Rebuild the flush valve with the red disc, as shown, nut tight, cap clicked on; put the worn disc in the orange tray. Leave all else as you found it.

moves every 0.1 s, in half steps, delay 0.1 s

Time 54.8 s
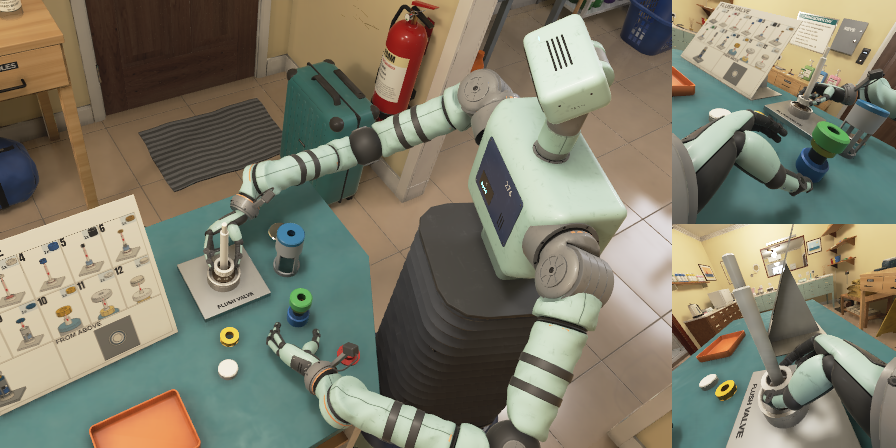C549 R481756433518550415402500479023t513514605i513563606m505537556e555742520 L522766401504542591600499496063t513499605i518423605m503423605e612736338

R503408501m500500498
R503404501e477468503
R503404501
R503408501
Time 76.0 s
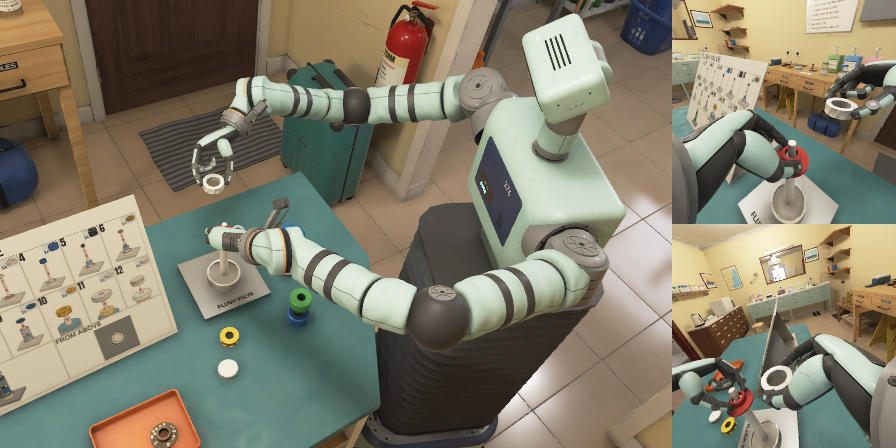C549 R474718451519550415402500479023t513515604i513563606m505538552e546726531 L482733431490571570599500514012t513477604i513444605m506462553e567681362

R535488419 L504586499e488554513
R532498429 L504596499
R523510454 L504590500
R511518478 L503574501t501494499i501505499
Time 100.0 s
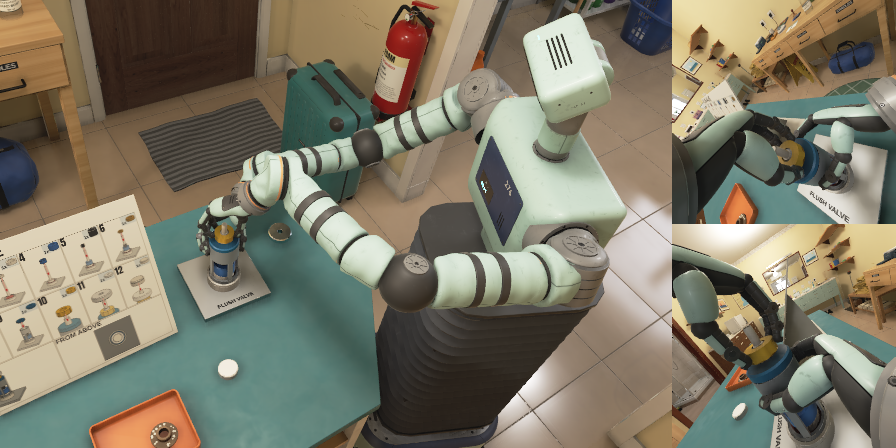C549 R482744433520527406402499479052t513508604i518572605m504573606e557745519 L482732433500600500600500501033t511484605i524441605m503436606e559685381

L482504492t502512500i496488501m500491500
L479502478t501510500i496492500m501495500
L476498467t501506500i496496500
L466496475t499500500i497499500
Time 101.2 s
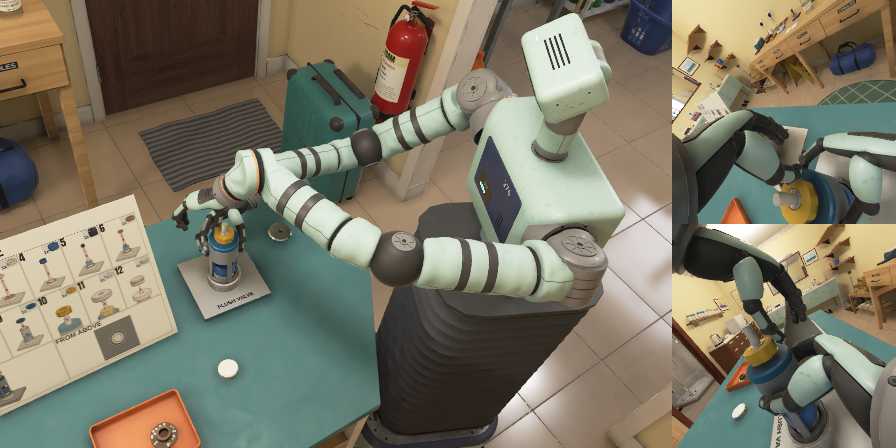C549 R482744433520527406402499479052t513508604i518572606m504573606e557745519 L473733437500600500600500500043t517484604i518429606m504428605e557688390

L532498461t500511500e510492449
L508498456t497507500
L486498458
L468498474t494500500
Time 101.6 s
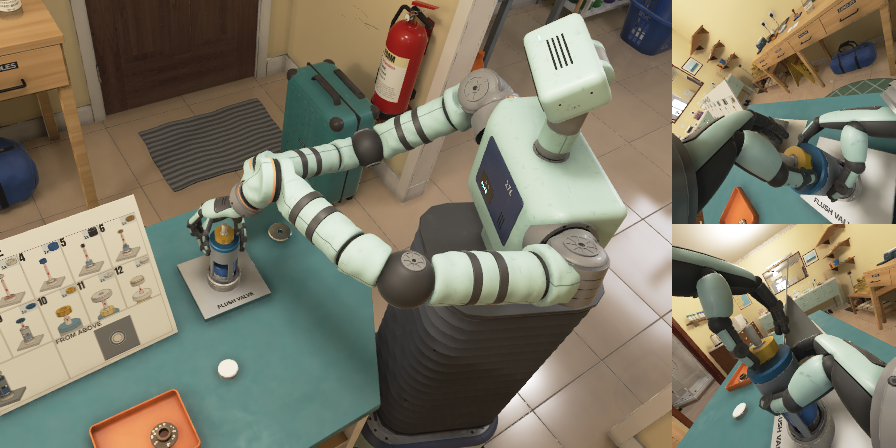C549 R482744433520527406402499479052t513508604i518572606m504573606e557745519 L478733430499600500600501501059t521500604i518429606m504428605e559687382

L458498493t493494500
L464498517t496490500
L477498539t500490500
L498496550t504491501
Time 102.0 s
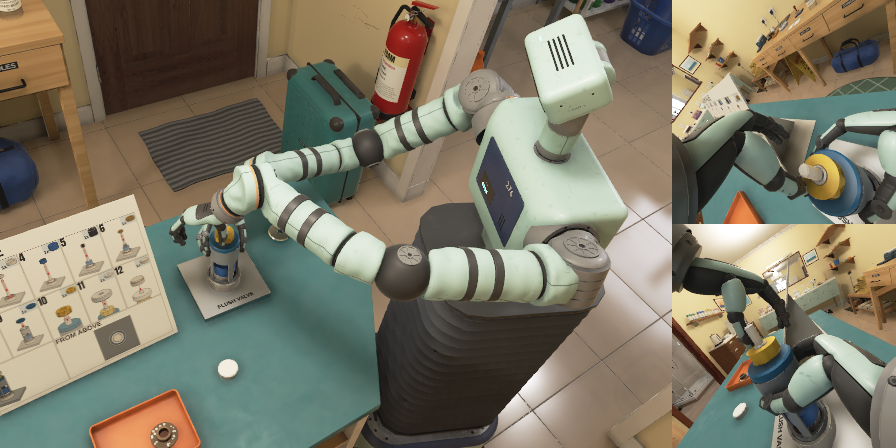C549 R482745432520527406402499479052t513508604i517572606m504573606e557745519 L470733429500600500600500500056t506497603i518429606m504428605e557689393

L522496549t508495501
L539498534t510502501
L549498510t509509501
L546498482t505513501
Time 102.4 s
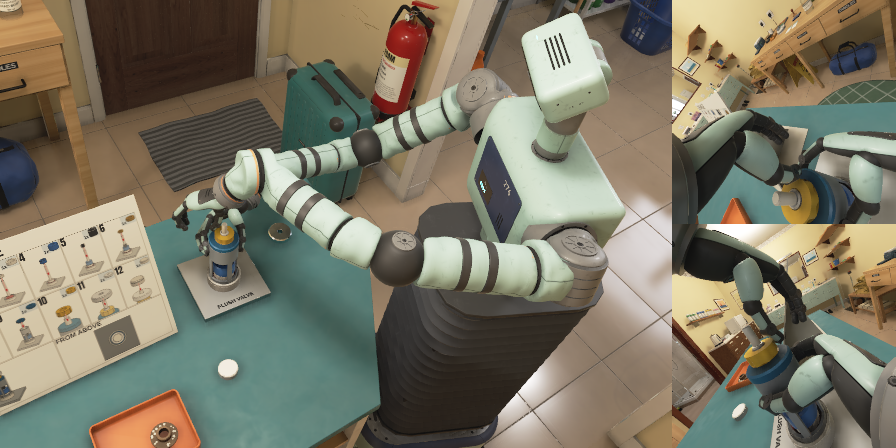C549 R482744433520527406402499479052t513508604i518572606m504573606e557745519 L473733437500600500600500500041t515482604i518429606m504428605e557687390

Rt501517498i500489499m499493499 L537498464t500513500
L529498471t496511500
L525496488t494507500
L517496500t494502500
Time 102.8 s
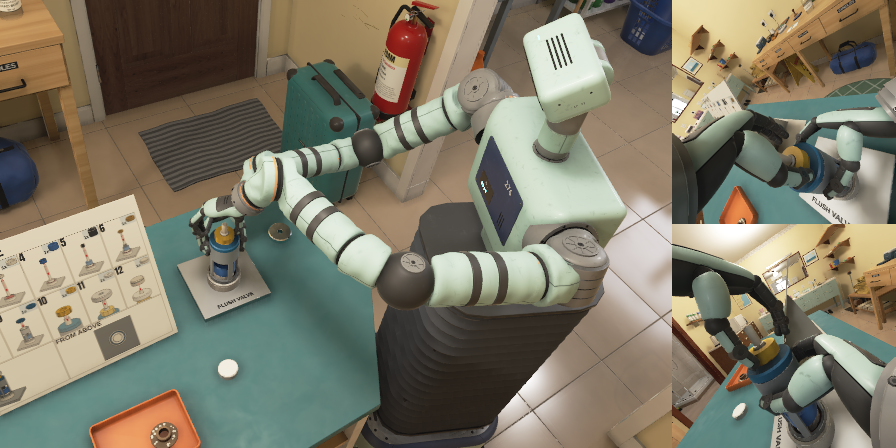C549 R482745432520527406402499479052t513508604i518572605m504573606e557745519 L480733432499600500600501501055t517496604i518429606m504428605e559687380

Lt496497500e502496499
hold
hold
L493498499t500498500
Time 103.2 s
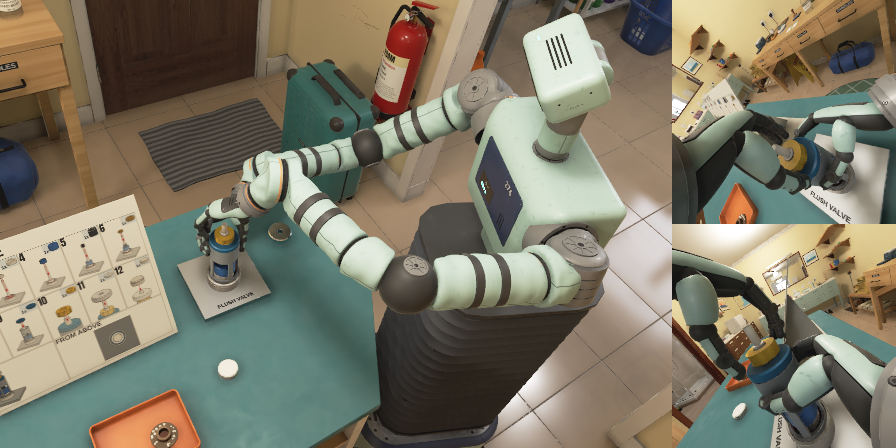C549 R482745432520527406402499479052t513508604i518572605m504573606e557745519 L482732433500600500600500501054t513495604i518429606m504428605e559686380

L483500496
L480500482
L477498468
L466496475
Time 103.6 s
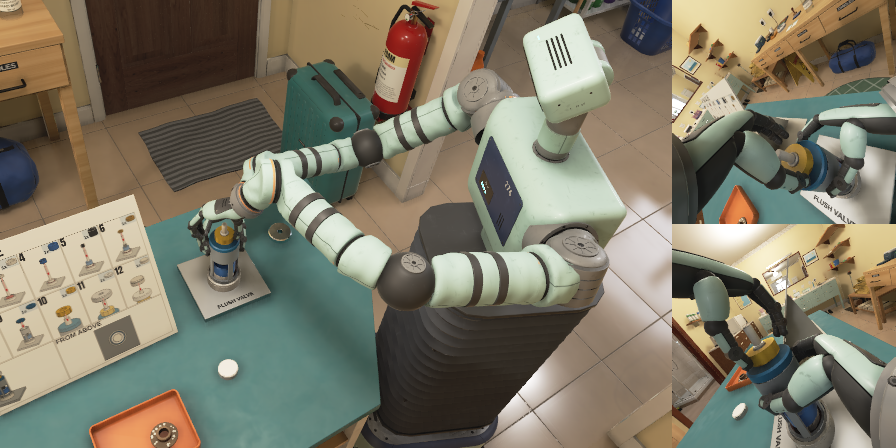C549 R482744433520527406402499479052t513508604i518572605m504573606e557745519 L478733430500600500600500500057t514498604i518429606m504428605e559687382

L458496493t499493500
L464496518t501492501
L476496537t503492501
L499496546t506493501
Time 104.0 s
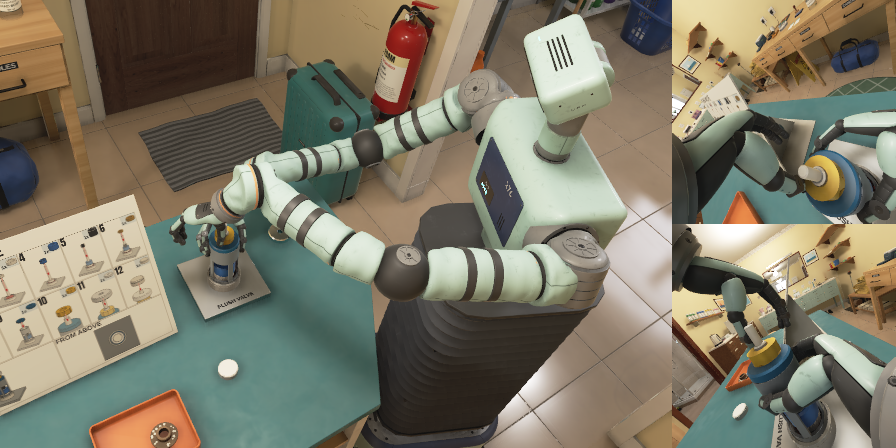C549 R482745432520527406402499479052t513508604i518572605m503573606e557745519 L469733429500600500600500500053t507493604i518429606m504428605e557689393

L521498548
L540498531t508503500
L548498507t505508500
L544496480t502510500e507490448
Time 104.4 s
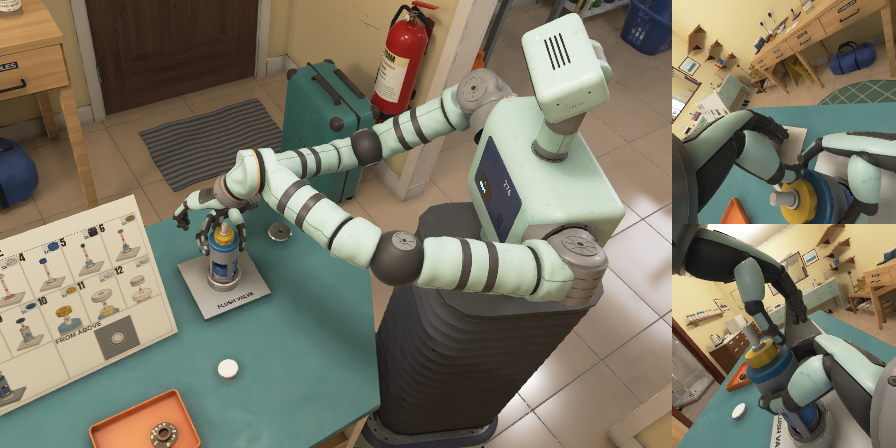C549 R482745433520527406402499479052t514508604i518572605m504573606e557745519 L474733437500600500600500500042t516483604i518429606m504428605e557688390

L532498461t498511500e510490449
L509498453t495509500
L489496455t493506500
L468496469t492501500
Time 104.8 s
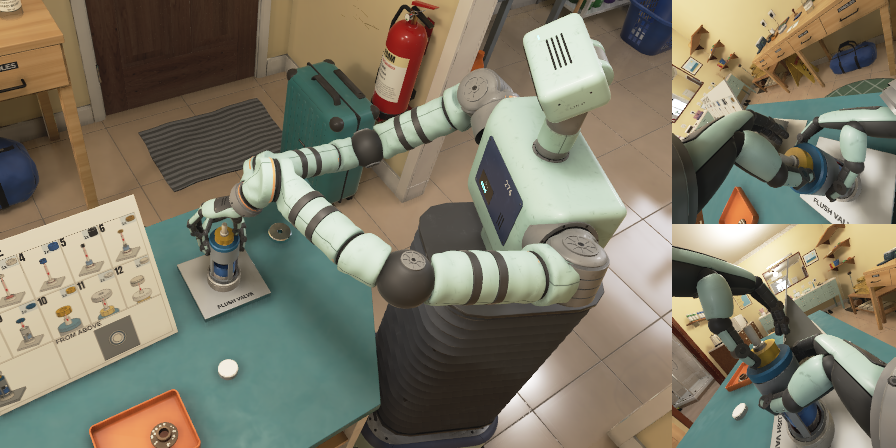C549 R482744433520527406402499479052t513508604i518572605m504573606e557745519 L478733430499600500600501501058t519499604i518429606m504428605e559687382

L456498492t493496500
L460498518t496493500
L475498540t500492500
L500496549t503493501
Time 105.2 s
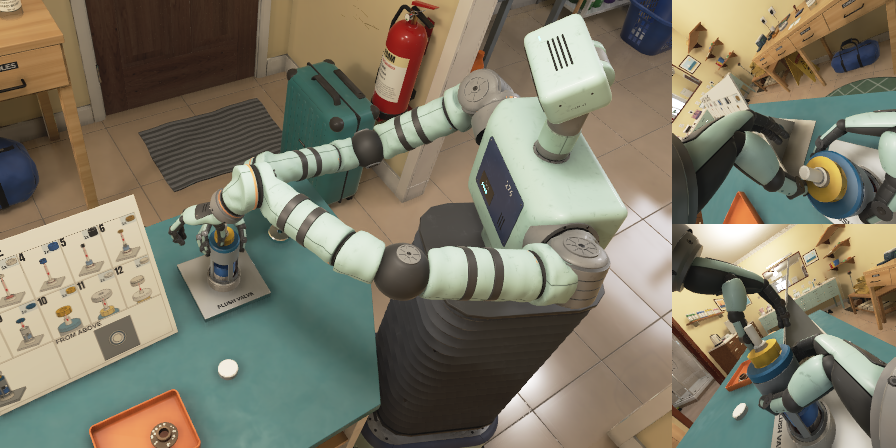C549 R482745432520527406402499479052t513508604i518572605m503573606e557745519 L469733429501600500600499500057t506498604i518429606m504428605e557689394

L522496549t508495501
Rt499517498 L540496536t513501502
L555496519t518508502
L551500488t513516502
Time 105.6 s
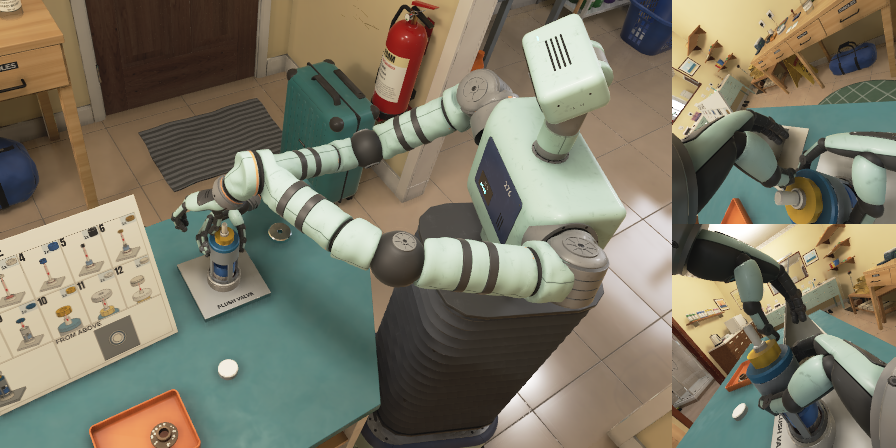C549 R482745432520527406402499479052t513508604i518572605m504573605e557745519 L473732437500600500600500500033t508474602i518429606m504428605e557687390

L544500470t509527503
L540498476t505538504
Ri499494500m500497500 L538498487t498547504
Rt497522498i499496500m500499500 L530500494t495555503
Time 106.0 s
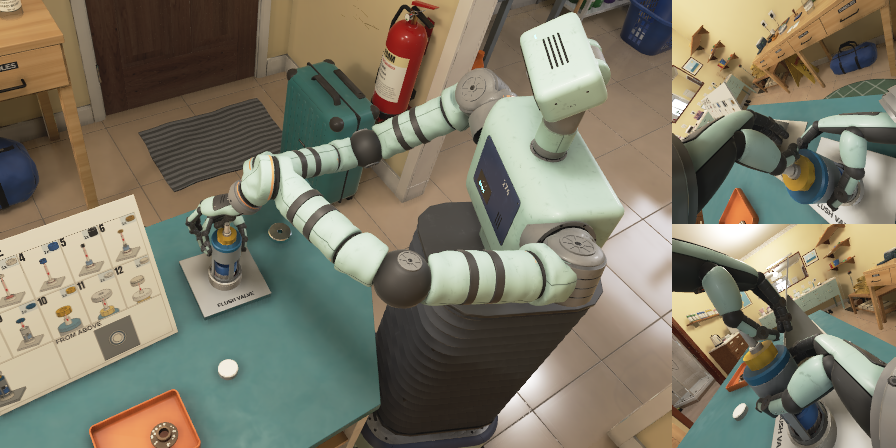C549 R482745432520526406402499479053t515503604i518567605m504569605e558746519 L479732433499600500600501501020t525461597i518429606m504428605e559686381

Rt496523498 Lt491561501
Rt495524498 Lt486565498
Rt498520498i500493499m501497499 Lt485528494
Rt500519498m501496499 Lt493488502
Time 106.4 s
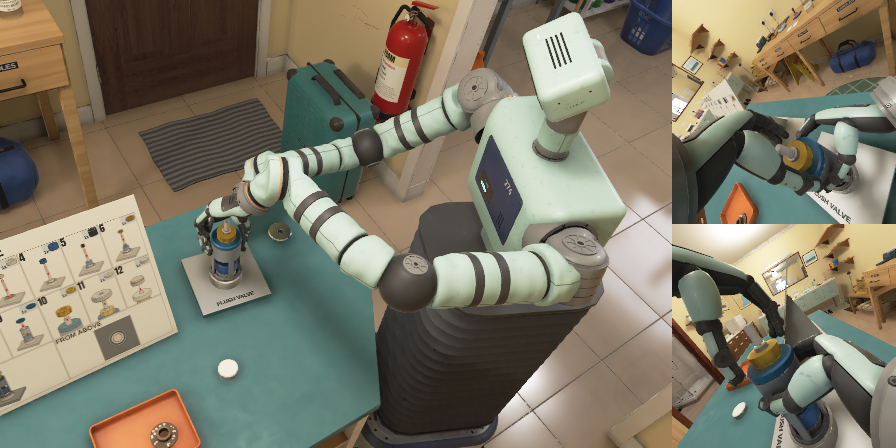C549 R483745433520527406402499479051t512507604i517570605m503572605e558745519 L482732433500600500600501501077t517518600i518429606m504428605e559686380

Lt498475505
L498498501t500476504
L498498501t500486501
hold
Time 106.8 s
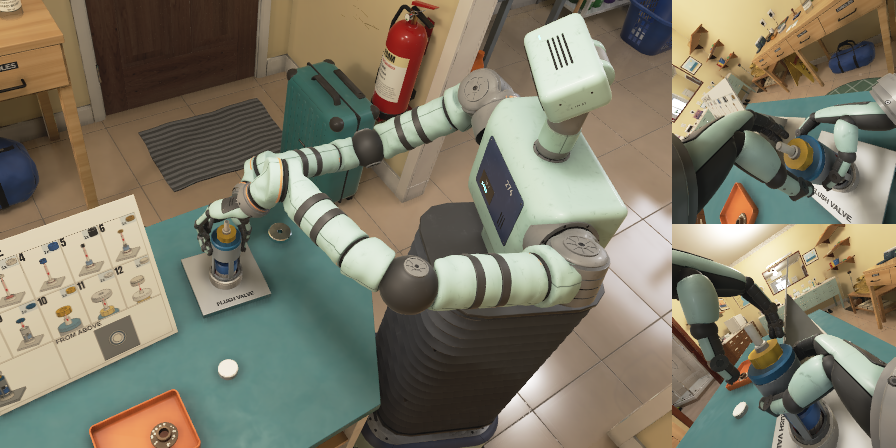C549 R483745433520527406402499479051t512507604i517570605m504571605e557745519 L481732433500600500600500501056t513497604i518429606m504428605e559686381

hold
hold
hold
L505500507t500495500i500504499m500505500
L506504510t500489500i500510499m500511500e500494506
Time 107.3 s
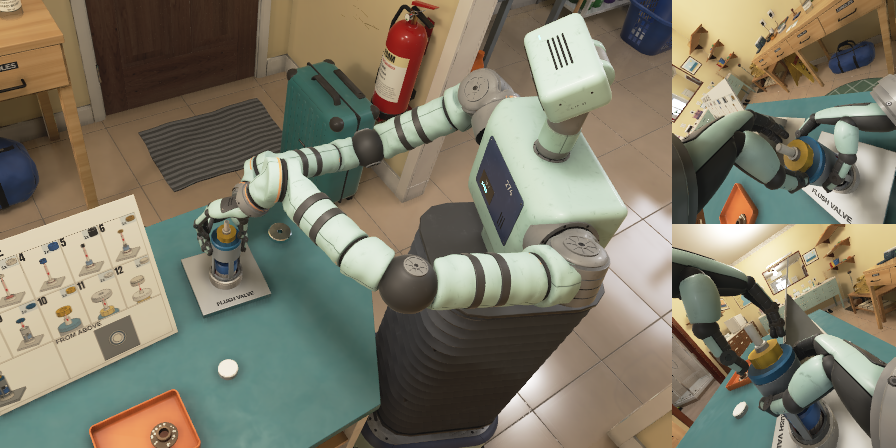C549 R483745433520527406402499479051t512507604i517570605m504571605e557745519 L481733433500600500600500501052t512493604i518429606m504428605e559687381

L505502507t500488500i500512500m500512500e499496507
Lt500498500i500501500m499500500
Lt501493499i499502500m500499500
Lt502486497i499506498m500500499
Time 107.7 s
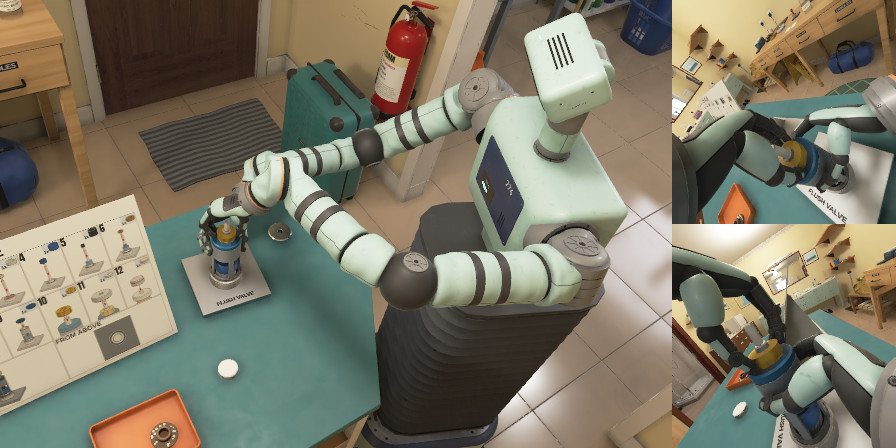C549 R483745433520527406402499479051t512507604i517570605m504571605e557745519 L482733434500600500600500501037t512487604i518437605m503437605e559686381

Lt502479496i499512498m500505499
hold
Lt503478495i500511498m500506499
L499498498500504500500i500512497m500506499
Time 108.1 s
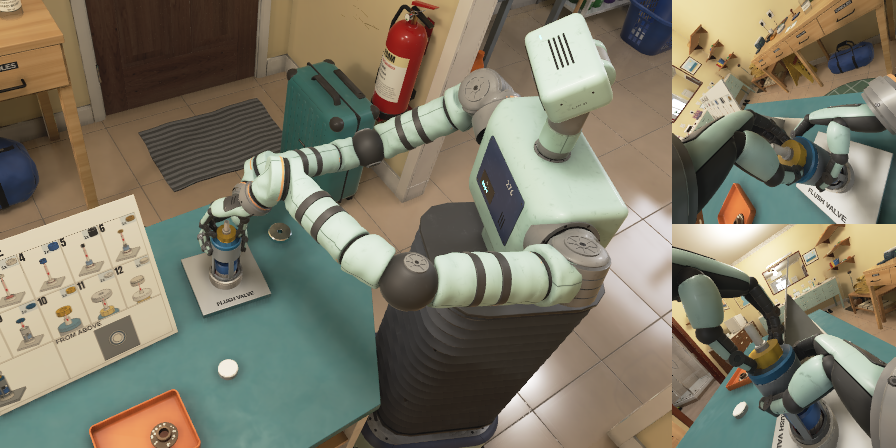C549 R483745433520527406402499479051t512507604i517570605m504571605e557745519 L483733434500600500600500500031t511483604i517440605m503440604e559686381

L497498499500524500500t503478494m500505499
L498498501500546500500
L500498500502566499500m500502499
Rt501519498m499496500 L500498500502580499500t499478494i500512497
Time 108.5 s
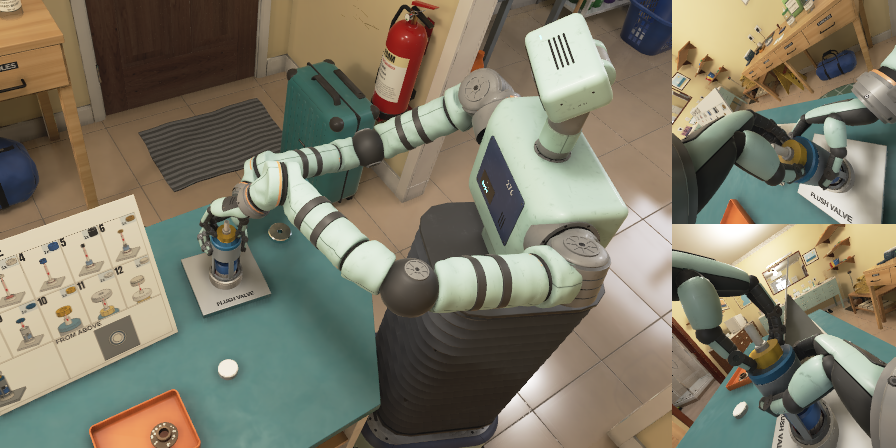C549 R483745433520527406402499479051t512507604i517570605m504571605e557745519 L482733434500600499597500476029t516483604i517441605m503442604e560689377

L501498502500582500500t495479494
L501498502501576502500
L501498502501562502500t490480494i501514496m501503499
L499498496500544500500t493486497i500509498m501502500
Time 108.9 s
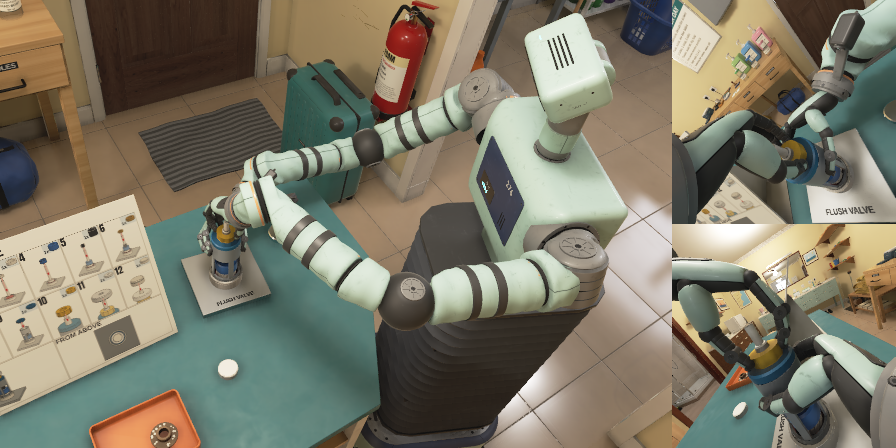C549 R483745433520527406402499479051t512507604i517570605m503571605e557745519 L483733435500600500569500427026t520481604i518442605m503441604e559696380

L496496495500526500500t497496500i500502500m500501500
L496494495t499502500i500498500m500499500
L499494496t497502500i500497500
Lt497502500i499496500m500497500
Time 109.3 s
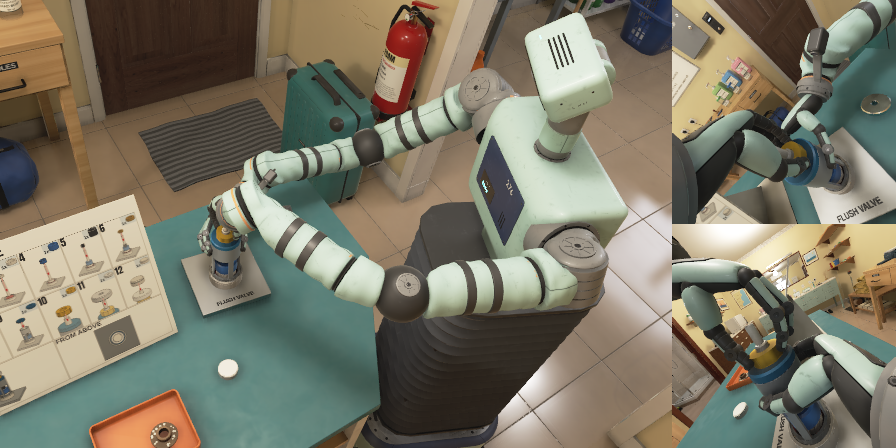C549 R483745433520527406402499479051t513507604i517570605m503571605e557745519 L482733435500600500556500417029t523482604i518441605m503441604e559696382

Lt497502500i499496500m500497500
Lt496506500i500494500m500494500
Lt492511500i500491501m500491501
Lt490511500m500491501
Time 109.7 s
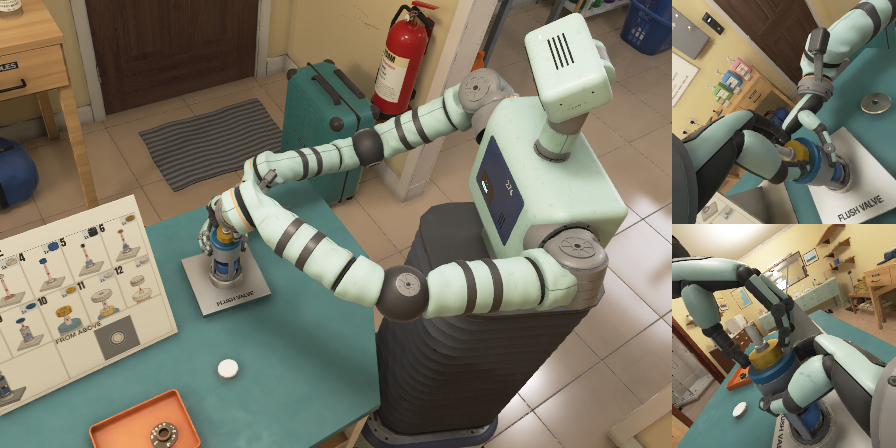C549 R483745433520527406402499479051t513507604i517570605m503571605e557745519 L482733434500600500556500417038t520487604i517436605m503436604e559696382

Lt493506500i500495500
Lt497501500i500498500
L504498499m501499500
L506498498t500498500
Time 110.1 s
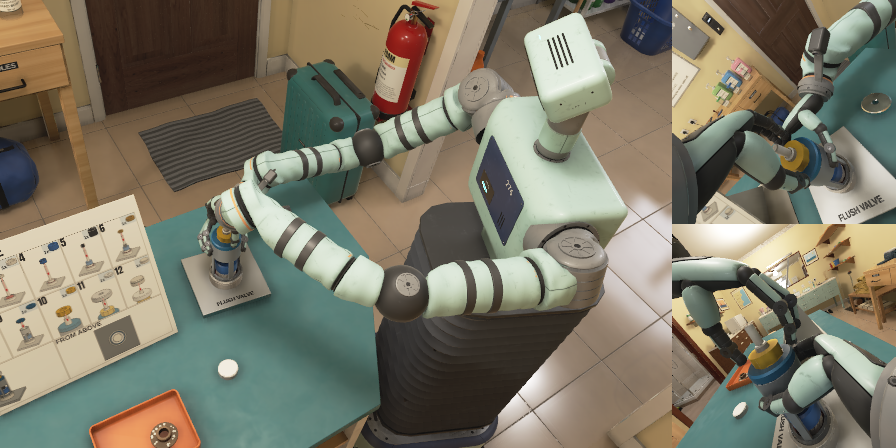C549 R483745433520527406402499479051t513507604i517570605m503571605e557745519 L482733434500600500556500417053t512494604i517429605m503429605e559696382

hold
hold
hold
R498496501t501509500i500496500m500498500 L502482499
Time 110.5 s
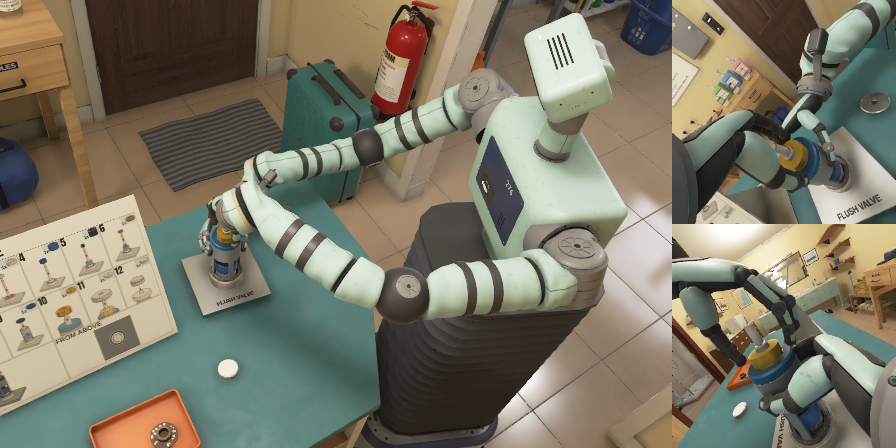C549 R483745433520527406402499479051t513507604i517570605m503571605e557745519 L483733434500600500556500417052t513493604i517429606m504429605e559696382

R496494501t499500500i500499500m500499500 L502464499
Rt500499500i500501500m500501500 L503444497
Rt500499500i500502500m500502500 L504434494500498500500
Ri500504500m500504500 L506440483500492500500
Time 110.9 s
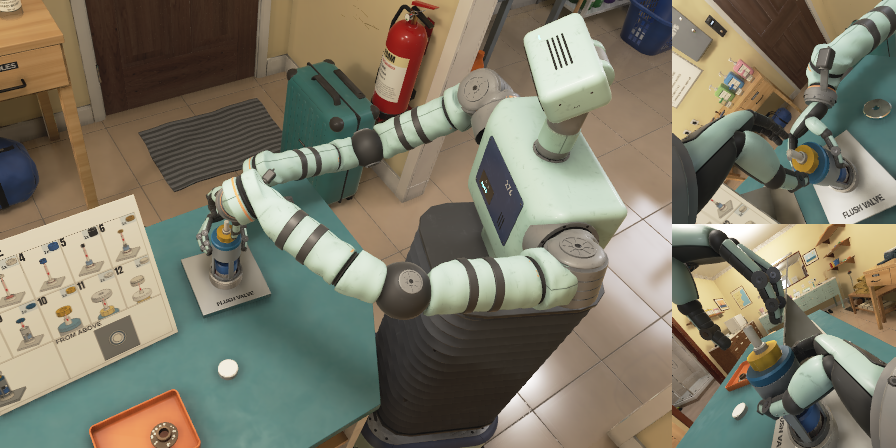C549 R482745433520527406402499479056t512502604i517570605m503572605e557745519 L482722433500600500557500418052t513493604i517429606m504429605e559690382

R501494504t501500500i500504500m500504500 L510458466500484500500
R500492515t500495500i500509500m500509500 L511480452500474500500
R497488529t500492500i500510500m500509500 L512500444502468499500e520492442
R492482550t500492500 L512512444502466499500e523496444
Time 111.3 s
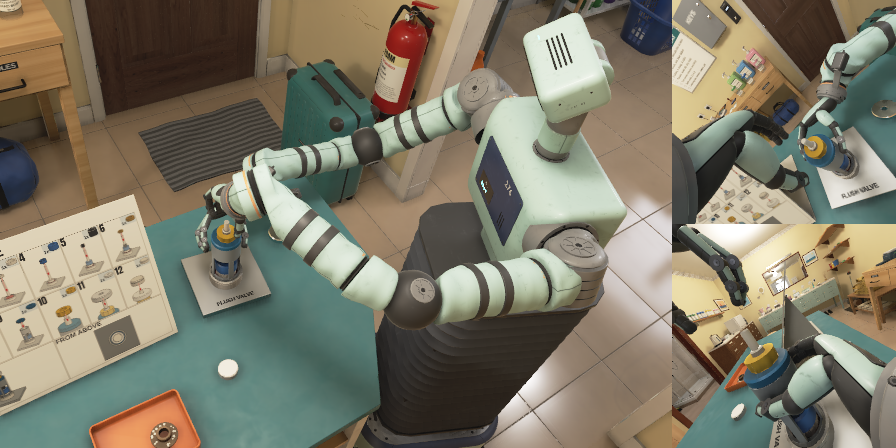C549 R481743436520527406402499479069t512498604i518579605m503580605e557745521 L484718424500600500571501429052t513493604i517429606m504429605e562687371

R491478564t500500501i500501500m501500500 L512518448500466500500
R497484562504500500500t500504500i500498500 L511524452499464498500
R504492552510500503500 L509528453499464498500
R514498540519502503500 L509530453500466500500
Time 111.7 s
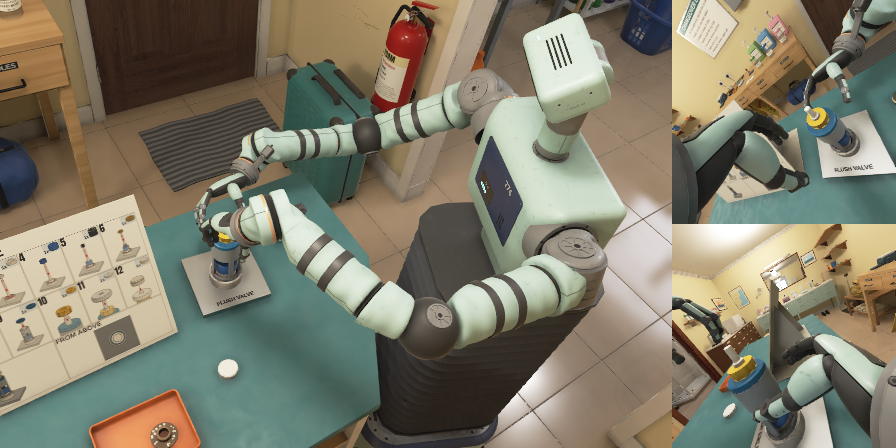C549 R480741449519531407402499479069t513498604i517580605m504580605e558743530 L486723413500600500587500451052t513493604i517429606m504429605e567687361

R523506530529504503500e502490538 L510534455500466500500
R527510524534502504500 L510536455500464500500
R527510519535502506500 L509536458500464500500
R528512517536502505500 L508538460500466500500
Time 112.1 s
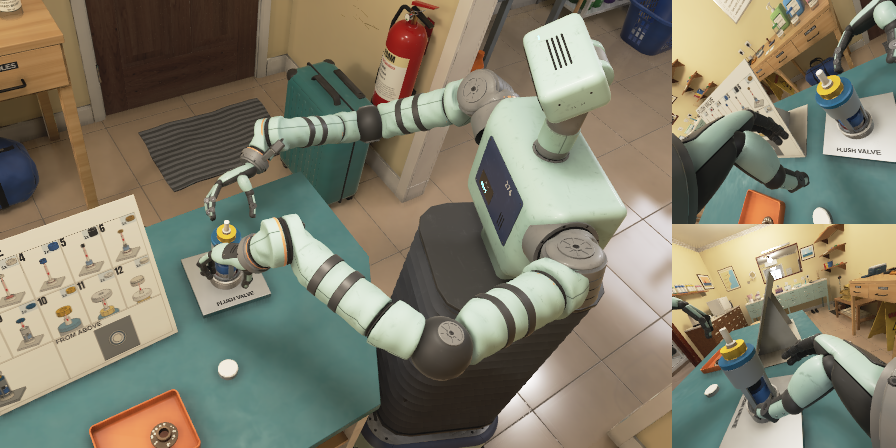C549 R485744455516553416402500482068t512499604i518580605m504580605e559741539 L487732403500600501597500477052t513493604i517429606m504429605e571689354

R530514516536502503500 L508540460498466501500
R529514514534502504500 L509540462498464501500
R529514514535504506500 L509542464500464500500
R529514512536504505500 L509542464500466500500
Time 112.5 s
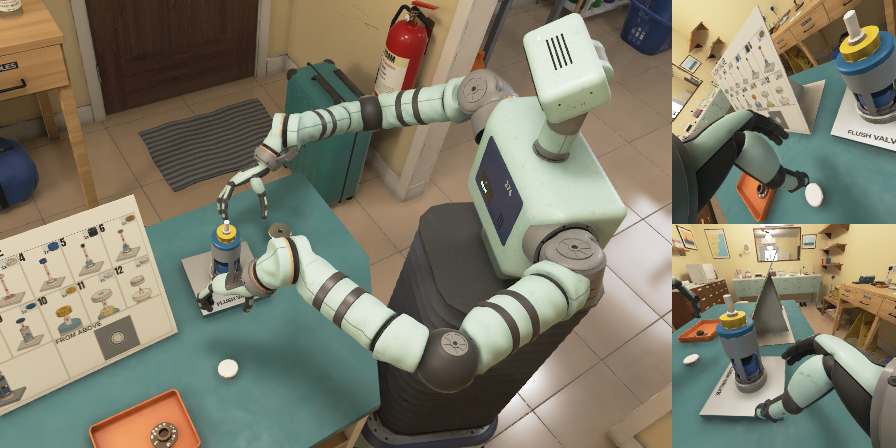C549 R491749459511573433401501485068t512499604i518580605m504580605e558738544 L489742394500600500600500504052t513493604i517429606m504429605e573691351

R530514512536502503500 L507544465500466500500
R530516512536502503500 L506544467500464500500
R530516510536502505500 L507546469498464501500
R530516510535502506500 L508550471498466501500
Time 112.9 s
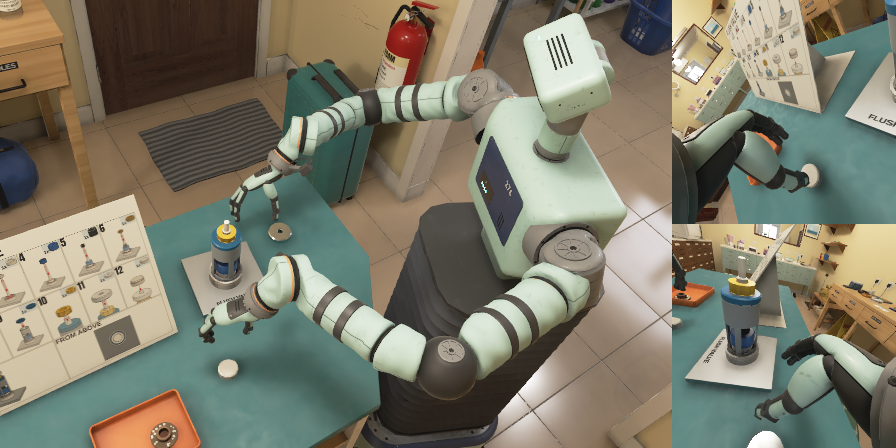C549 R497754462507589455401501488068t512499604i518580605m504580605e557734545 L490752387500600500595500531052t513493604i517429606m504429605e574696351

R530516510534504504500 L508552471500470500500
R530516510536504503500 L504544479500480500500
R530518510536502503500 L504532488
R532518509534502504500 L505516496500498500500
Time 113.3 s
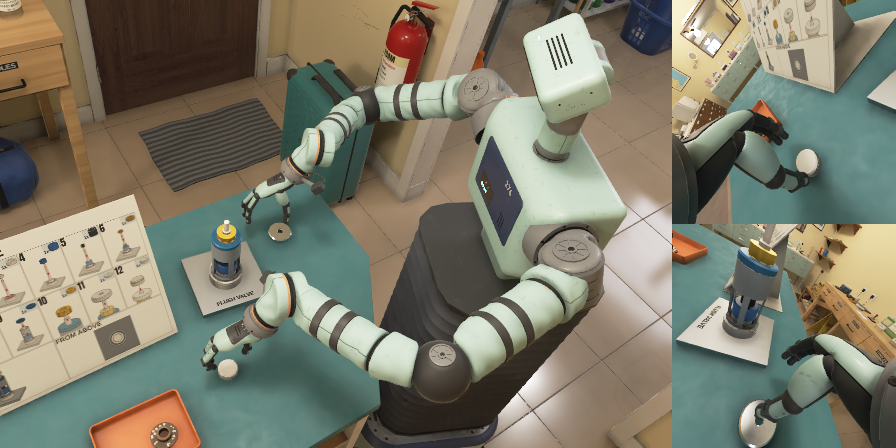C549 R503759465503598480400501491068t512499604i518580605m504580605e554733543 L490763382500600500589500545052t513493604i517429606m504429605e573701352

R532518509534504504500
R530518510525502503500
R524514507516500502500
R515508505
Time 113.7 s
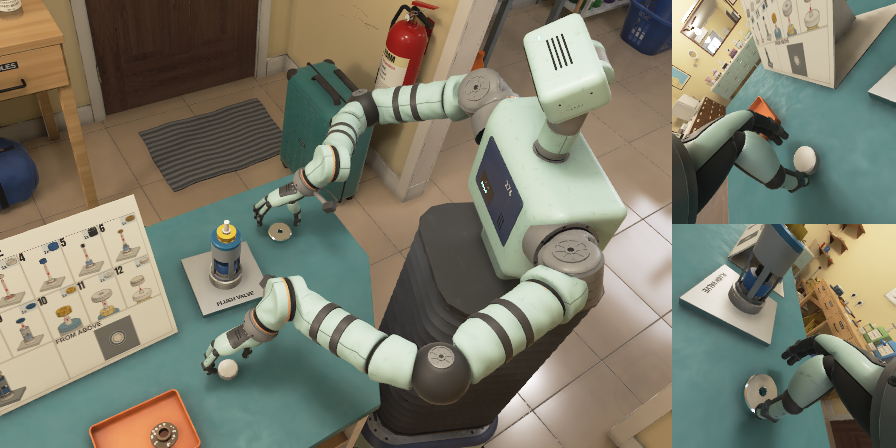C549 R509763468499600499400499493068t512499604i518580605m504580605e554734541 L491763382500600500589500546052t513493604i517429606m504429605e573701352

hold
R503498501
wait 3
R503496501
L503496501
hold
hold
R503506501
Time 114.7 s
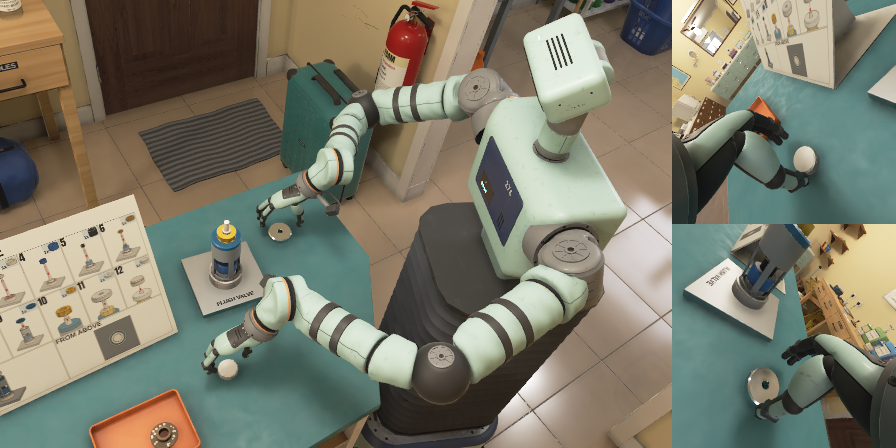C549 R509763468500600500400500493068t512499604i518580605m504580605e554734541 L491763382500600500589500546052t513493604i517429606m504429605e573701352

R503514501 L503496501
R501526502
R501534504t500505500i500496500m500498500
R503528503t500510500i500491500m500492500
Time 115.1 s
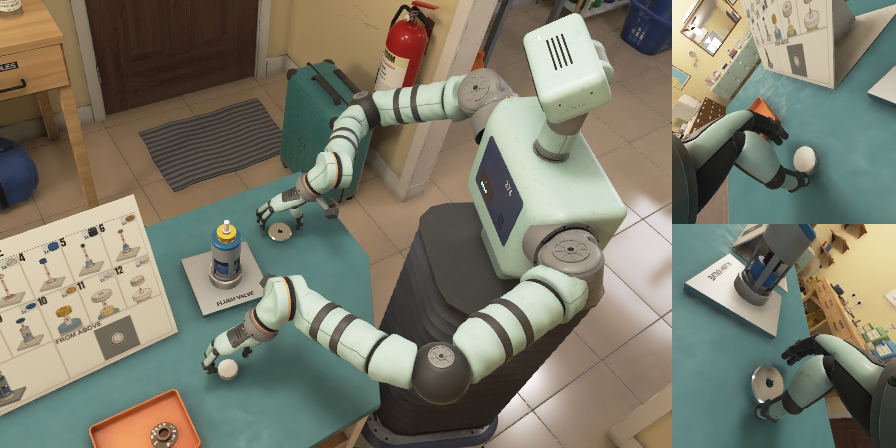C549 R509768468500600500400500493068t512499604i518580605m504580605e556736541 L491763382500600501589500546052t513493604i517429606m504429605e573701352

R503518503t500513500i500487500m500488500
R501508502t500506500i500494500m500489500
Rt500505500i500495500m500495500
Ri500498500m500500499
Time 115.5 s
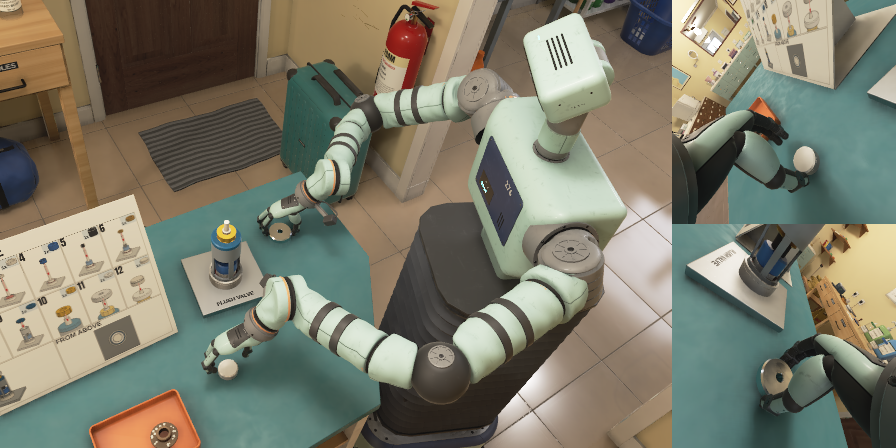C549 R509772469500600500400500493048t512509604i518570605m504569606e557737542 L491763382500600500589500546052t513493604i517429606m504429605e573701352

Rt501510500i500494500m500499500
Rt501516498i500490499m500497499
Rt501517498i500489499m500495499
Rt501517498i500488499m500493499
R503494501i500487499
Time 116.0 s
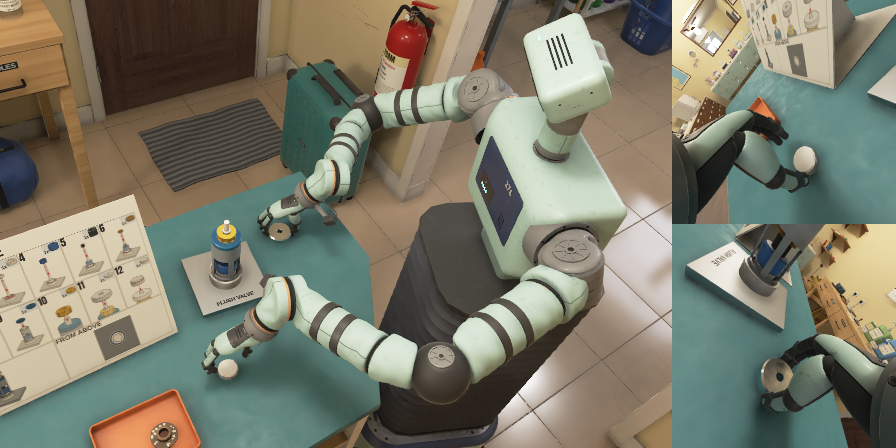C549 R509772469500600500400500493045t512511604i518569605m504569605e557737542 L491763382500600500589500546052t513493604i517429606m504429605e573701352

R503480501
R501460497
R497430493
R492406486500496500500
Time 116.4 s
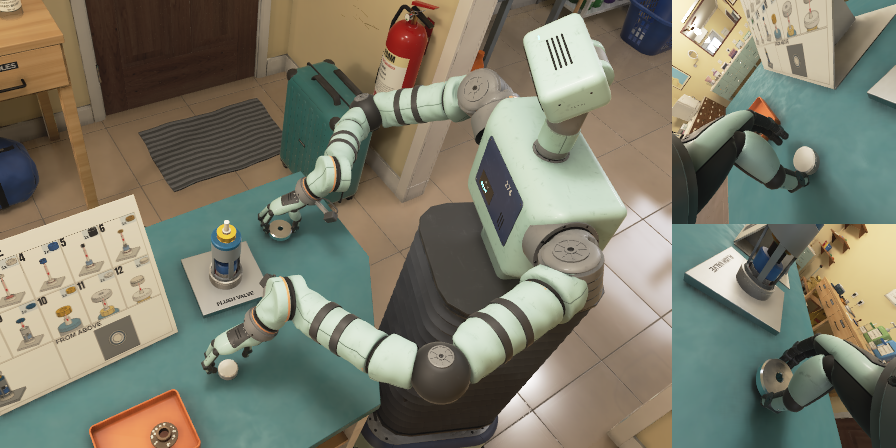C549 R509766468500600500400500493045t512510605i518568606m504568605e554734541 L491763382500600500589500546052t513493604i517429606m504429605e573701352

R484396476500494500500
R477396470502494499500
R473398464502494499500
R469402454500494500500
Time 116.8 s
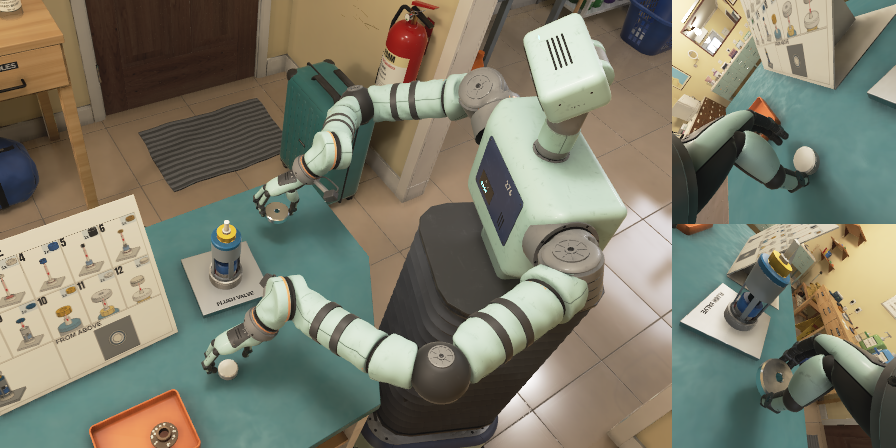C549 R504744463500600500401500488045t512510605i518568606m504568605e545723533 L491763382500600500589500546052t513493604i517429606m504429605e573701352

R465408449498494501500
R461412445498492501500
R456422438501492502500t502518497i499489498m500495499
R451434431501494502500
